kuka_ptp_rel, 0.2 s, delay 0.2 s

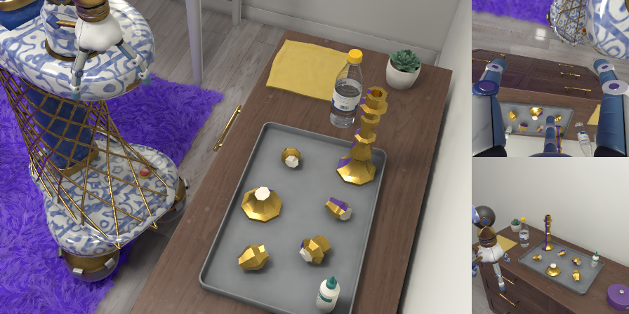R joints -47 -15 -60 125 -13 63 -96, 348 -89 1048, 0 0 -100, 0 100 0, 142, tips 0 -82 147, 71 41 147, -71 41 147. Torso joints 520. Base. Camera 1122 -553 1835, -42 47 -77, 74 67 0

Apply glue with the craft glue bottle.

PTP_REL {A1 -0.07, A2 0.10, A3 -0.12, A4 -0.04, A5 0.08, A6 -0.02, A7 -0.09}
SET_base({forward 31.0, left -30.7, turn_left 0.00})
